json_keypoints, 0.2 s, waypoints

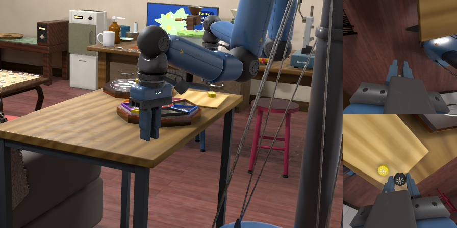R 354 -362 67, 0 -1 -100, 79 -61 1, 33. L 280 540 100, 0 0 -100, -47 -88 0, 16. Base. Camera -121 1678 480, 28 -92 -26, -95 -30 5
{"right": {"points": [353.6, -361.8, 187.0, 332.8, -346.1, 66.8, 374.9, -378.9, 67.1]}, "left": {"points": [279.9, 539.9, 220.3, 271.5, 523.8, 100.4, 288.5, 555.7, 100.3]}, "base": [0.0, 0.0, 0.000]}

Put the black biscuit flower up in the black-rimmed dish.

{"right": {"points": [354.6, -317.9, 203.0, 334.4, -302.1, 82.8, 375.1, -334.9, 83.1]}, "left": {"points": [279.8, 540.2, 220.2, 271.4, 524.0, 100.2, 288.5, 555.9, 100.2]}, "base": [0.0, -0.1, 0.000]}
